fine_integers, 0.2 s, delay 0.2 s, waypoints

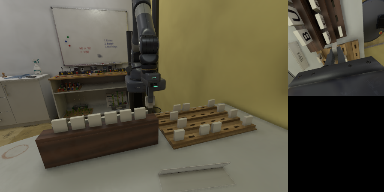R 496 -28 160, 0 1 -100, -100 -9 0, 12. Base. Camera 1018 -149 359, -93 17 -32, 19 98 -3
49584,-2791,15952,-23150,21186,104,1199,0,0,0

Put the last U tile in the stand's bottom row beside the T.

47511,-11473,14770,-23153,21183,139,24,10,53,0
